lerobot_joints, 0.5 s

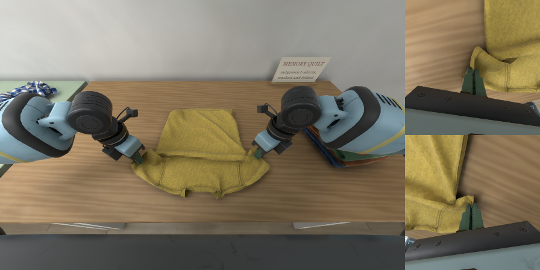R joints 110 50 -82 120 84 -88 37, 446 -194 822, 0 9 -100, 53 -85 -7, 3. L joints 107 55 -79 124 84 -89 40, 427 215 822, 0 -9 -100, -47 -88 8, 3. Torso joints 333. Base. Head 0 52. Camera 213 0 1226, 62 0 -79, 0 -100 0
{"right_j1.pos": 109.5, "right_j2.pos": 50.1, "right_j3.pos": -81.6, "right_j4.pos": 119.9, "right_j5.pos": 84.3, "right_j6.pos": -88.2, "right_j7.pos": 37.2, "right_grip.pos": 3, "left_j1.pos": 107.0, "left_j2.pos": 55.0, "left_j3.pos": -79.2, "left_j4.pos": 124.2, "left_j5.pos": 84.2, "left_j6.pos": -88.6, "left_j7.pos": 40.3, "left_grip.pos": 3, "t1.pos": 332.8, "forward.pos": 0.0, "left.pos": 0.0, "turn_left.pos": 0.0, "pan.pos": 0.1, "tilt.pos": 51.9}

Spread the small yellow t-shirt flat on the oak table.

{"right_j1.pos": 109.3, "right_j2.pos": 50.9, "right_j3.pos": -81.5, "right_j4.pos": 118.7, "right_j5.pos": 84.2, "right_j6.pos": -88.2, "right_j7.pos": 34.7, "right_grip.pos": 34, "left_j1.pos": 106.6, "left_j2.pos": 56.3, "left_j3.pos": -79.0, "left_j4.pos": 123.4, "left_j5.pos": 83.9, "left_j6.pos": -88.1, "left_j7.pos": 38.1, "left_grip.pos": 35, "t1.pos": 332.8, "forward.pos": 0.0, "left.pos": 0.0, "turn_left.pos": 0.0, "pan.pos": 0.2, "tilt.pos": 51.9}
